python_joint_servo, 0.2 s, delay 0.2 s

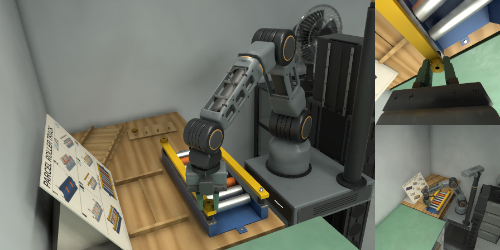R joints -27 19 101 0 60 -39, 453 204 99, -1 0 -100, -91 41 1, 27. Torso joints 398. Base. Camera 691 813 616, -28 -86 -42, -94 34 -8
arm.servo_j([-0.477, 0.333, 1.770, 0.001, 1.049, -0.675])
arm.gripper.move(0.027)
torso.move(0.398)
base.move(0.000, 0.000, 0.000)

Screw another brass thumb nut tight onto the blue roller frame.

arm.servo_j([-0.478, 0.328, 1.777, 0.000, 1.045, 0.191])
arm.gripper.move(0.000)
